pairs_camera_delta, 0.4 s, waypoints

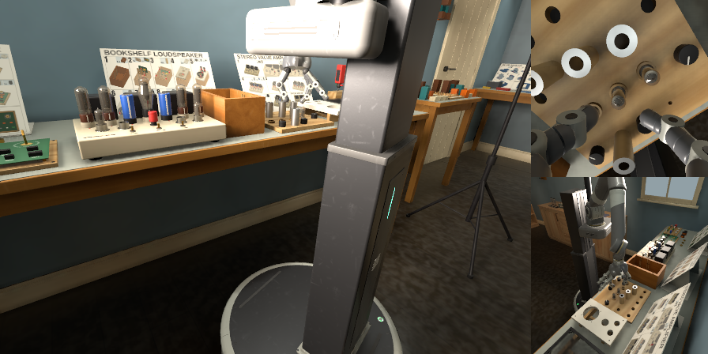R 119 -326 1133, -3 92 40, 99 8 -10, 44, tips 0 -35 176, 30 124 157, 0 33 178, -30 124 157. Base. Camera 1086, 4 -91 -41

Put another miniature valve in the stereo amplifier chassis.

position x=-2 y=+12 z=+4 rotation rx=+0.2 ry=-0.2 rz=-0.1 grip=-7 thumb thumb_x=+0 thumb_y=+5 thumb_z=+0 index index_x=+0 index_y=+0 index_z=+0 middle middle_x=+0 middle_y=-5 middle_z=+0 ring ring_x=+0 ring_y=+0 ring_z=+0 | base forward=+0 left=+0 turn_left=+0.0
